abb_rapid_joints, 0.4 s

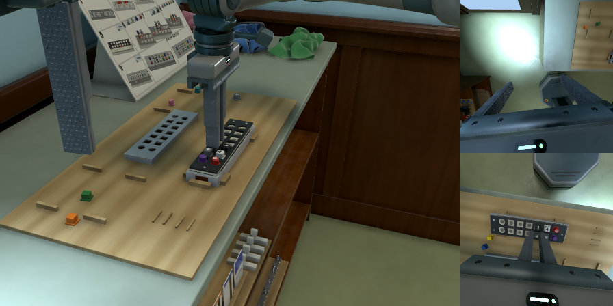R joints 83 50 -85 119 -94 92 77, 527 -249 58, 0 0 -100, 15 99 0, 15. L joints 112 48 -87 108 -70 103 -117, 540 260 283, 0 0 -100, 0 -100 0, 128. Torso joints 605. Base. Camera 358 489 459, 16 -85 -50, -98 -19 1
T_ROB_R: MoveAbsJ [83.2,50.2,-84.6,118.7,-94.0,92.3,77.0], vmax, fine, tool0;
T_ROB_R: g_MoveTo 15.1;
T_ROB_L: MoveAbsJ [111.9,47.8,-87.5,107.9,-70.0,103.0,-117.3], vmax, fine, tool0;
T_ROB_L: g_MoveTo 128.0;
Set_torso [605.0];
Set_base [0.0,0.0,0.0];

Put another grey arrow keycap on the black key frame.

T_ROB_R: MoveAbsJ [85.3,53.1,-82.9,117.4,-91.1,94.3,70.0], vmax, fine, tool0;
T_ROB_R: g_MoveTo 27.1;
Set_base [0.1,0.1,0.0];
